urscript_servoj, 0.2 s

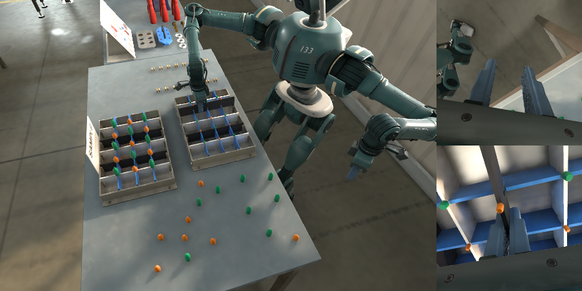R joints 100 50 -113 110 -87 74 81, 420 -216 69, -3 1 -100, -38 -93 0, 4. L joints 129 106 -112 126 -89 109 -52, 275 445 175, 1 0 -100, 96 27 0, 32. Torso joints 409. Base. Camera 931 558 898, -40 -50 -76, -78 62 0
servoj([1.7484, 0.8731, -1.9790, 1.9273, -1.5191, 1.2839, 1.4064]) # right
rq_move(247) # right
servoj([2.2562, 1.8488, -1.9553, 2.1904, -1.5515, 1.8945, -0.9151]) # left
rq_move(181) # left
set_torso([0.409])
set_base([0.000, 0.000, 0.0000])

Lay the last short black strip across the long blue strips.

servoj([1.7428, 0.8692, -1.9794, 1.9165, -1.5207, 1.2805, 1.3999]) # right
rq_move(255) # right
